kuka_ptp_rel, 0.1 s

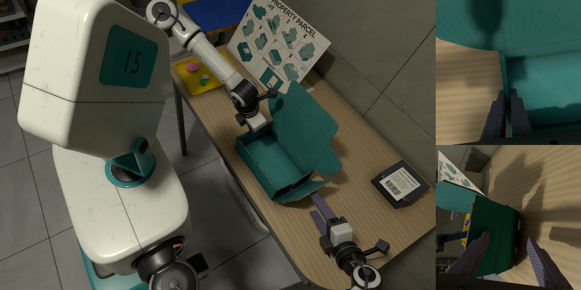R joints 87 75 -99 99 -32 45 2, 505 -221 91, 31 82 -48, 0 -50 -87, 69. L joints 120 25 -123 105 -85 60 76, 507 104 62, 31 -1 -95, 0 -100 1, 9. Torso joints 282. Base. Camera 73 -311 891, 30 44 -85, 87 -49 5

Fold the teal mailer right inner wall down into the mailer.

R: PTP_REL {A1 0.21, A2 -0.65, A3 -0.30, A4 1.21, A5 -1.48, A6 -1.70, A7 1.44}
R: GRIP(69.6)
L: GRIP(6.1)
